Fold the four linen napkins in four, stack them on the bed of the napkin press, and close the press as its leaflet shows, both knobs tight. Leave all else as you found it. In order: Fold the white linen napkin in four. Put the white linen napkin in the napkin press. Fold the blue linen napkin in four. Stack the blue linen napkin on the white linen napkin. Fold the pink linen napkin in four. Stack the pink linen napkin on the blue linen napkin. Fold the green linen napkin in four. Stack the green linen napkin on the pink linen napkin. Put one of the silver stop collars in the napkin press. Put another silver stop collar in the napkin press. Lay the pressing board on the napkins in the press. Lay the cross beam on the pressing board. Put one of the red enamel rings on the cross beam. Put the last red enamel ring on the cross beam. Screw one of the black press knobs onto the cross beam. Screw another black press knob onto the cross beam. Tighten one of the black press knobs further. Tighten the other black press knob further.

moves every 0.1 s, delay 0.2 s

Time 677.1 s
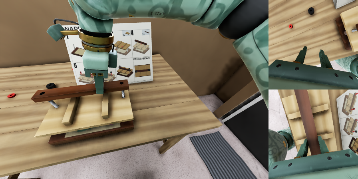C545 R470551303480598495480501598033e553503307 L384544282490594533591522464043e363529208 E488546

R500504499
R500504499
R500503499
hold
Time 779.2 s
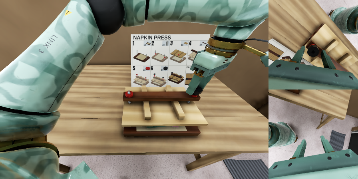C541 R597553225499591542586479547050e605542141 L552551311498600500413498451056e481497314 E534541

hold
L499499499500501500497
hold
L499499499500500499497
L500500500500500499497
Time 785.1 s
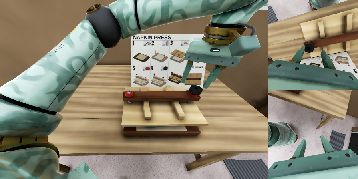C541 R597553225499591542586479547050e605542141 L546545312503600501407502538056e473506324 E534541

L469498508500484497500
L468499509500484498500
L467499510500484498500
L467498510500484498500
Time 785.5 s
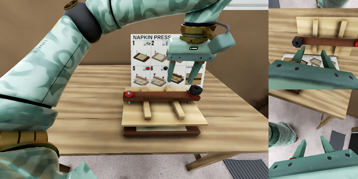C541 R597553225499591542586479547050e605542141 L534544316508600503401508514056e457505328 E534541

L468499511500484497500
L469499511500484497500
L471499511499484497500
L473500511498485497500
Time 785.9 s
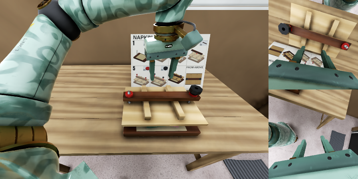C541 R597553225499591542586479547050e605542141 L519544321512599506401512489056e441505329 E534541

L472501511498485496500
L471501512498485495500
L470502512498485495500
L469503513498485495500
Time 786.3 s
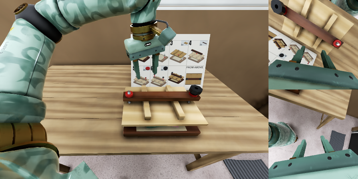C541 R597553225499591542586479547050e605542141 L507544326517598506408518465056e425508328 E534541

L468504514498485494500
L468505514498484494500
L469505515498485495500
L470505516498485495500
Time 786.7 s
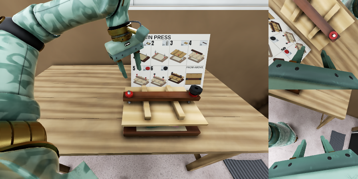C541 R597553225499591542586479547050e605542141 L493546332525597508421525444056e408516324 E534541

L470506517498485495500
L472507518498485495500
L475507519498485495500
L478506519498485495500
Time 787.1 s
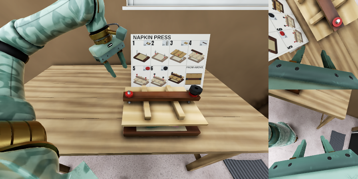C541 R597553225499591542586479547050e605542141 L479549340531595511439529426056e395525318 E534541

L481506520498485495500
L484507521498485494500
L488507522497485494500
L493506523497485493500
